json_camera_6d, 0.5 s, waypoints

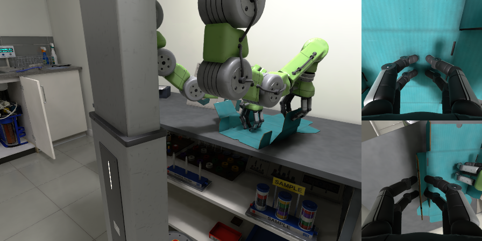R 451 -21 919, -8 89 46, -57 -42 71, 13, tips 18 -16 146, 18 13 146, -18 12 146, -18 -14 146. L 339 31 1105, 0 94 34, -58 -27 76, 14, tips 19 15 147, 18 -15 147, -18 -16 147, -18 15 147. Base. Camera 421, 0 -94 -34
{"right": {"position": [0.451, -0.021, 0.919], "rotation": [-0.818, 0.204, -0.538, -0.570, -0.415, 0.709], "gripper": 0.013, "thumb": [0.018, -0.016, 0.146], "index": [0.018, 0.013, 0.146], "middle": [-0.018, 0.012, 0.146], "ring": [-0.018, -0.014, 0.146]}, "left": {"position": [0.339, 0.031, 1.105], "rotation": [-0.813, 0.202, -0.547, -0.583, -0.275, 0.765], "gripper": 0.014, "thumb": [0.019, 0.015, 0.147], "index": [0.018, -0.015, 0.147], "middle": [-0.018, -0.016, 0.147], "ring": [-0.018, 0.015, 0.147]}, "base": [0.000, 0.000, 0.000]}

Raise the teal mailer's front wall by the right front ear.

{"right": {"position": [0.417, -0.040, 0.880], "rotation": [-0.811, 0.290, -0.507, -0.583, -0.331, 0.742], "gripper": 0.017, "thumb": [0.018, -0.017, 0.147], "index": [0.018, 0.017, 0.147], "middle": [-0.018, 0.017, 0.147], "ring": [-0.018, -0.016, 0.147]}, "left": {"position": [0.336, 0.050, 1.111], "rotation": [-0.815, 0.196, -0.546, -0.580, -0.272, 0.768], "gripper": 0.025, "thumb": [0.017, 0.018, 0.148], "index": [0.018, -0.022, 0.149], "middle": [-0.018, -0.020, 0.148], "ring": [-0.018, 0.020, 0.148]}, "base": [0.000, 0.000, 0.000]}
